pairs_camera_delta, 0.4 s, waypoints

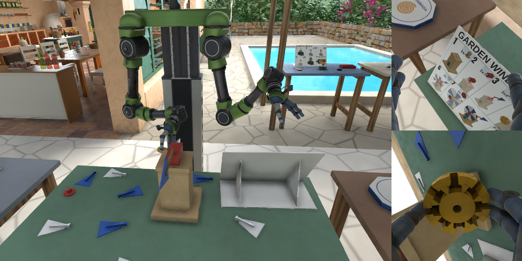R -150 94 1217, -18 94 -29, 32 33 89, 70, tips 0 -44 145, 12 44 146, -12 44 146. L 422 -53 1085, 45 86 -23, -76 24 -60, 126, tips 0 75 145, 12 -74 147, -12 -74 147. Base. Camera 797, -2 -90 -44

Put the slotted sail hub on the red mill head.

R: position x=+73 y=-53 z=-39 rotation rx=-26.1 ry=-9.3 rz=+4.9 grip=-15 thumb thumb_x=+0 thumb_y=+25 thumb_z=-4 index index_x=+0 index_y=-21 index_z=-3 middle middle_x=+0 middle_y=-22 middle_z=-3 | L: position x=+0 y=+0 z=+0 rotation rx=+0.1 ry=+0.0 rz=+0.0 | base forward=+0 left=+0 turn_left=+0.0
